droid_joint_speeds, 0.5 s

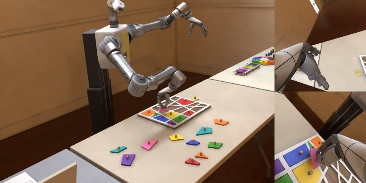R joints 42 48 -57 114 96 -99 -99, 427 -198 84, 0 0 -100, -98 19 0, 5, tips 17 40 134, 26 63 136, 6 59 135, -11 45 67. L joints 68 70 -41 124 69 -92 64, 625 265 477, 0 0 -100, -100 0 0, 104, tips 9 10 133, 25 -112 135, 7 -113 135, -11 -113 131. Torso joints 763. Base. Camera 740 -1995 892, -25 90 -35, 97 24 -7

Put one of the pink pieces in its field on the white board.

[0.28, -0.24, -0.45, -0.11, -0.04, 0.06, -0.26, 1.00, -0.002, 0.001, 0.000, 0.000, 0.000, 0.000, 0.000, 0.000, 0.000, 0.000, 0.000, 0.000, 0.00, 0.00, 0.00, 0.00, 0.00, 0.00, 0.00, 0.00, 0.000, 0.000, 0.000, 0.000, 0.000, 0.000, 0.000, 0.000, 0.000, 0.000, 0.000, 0.000, -0.002, 0.000, 0.000, 0.000]
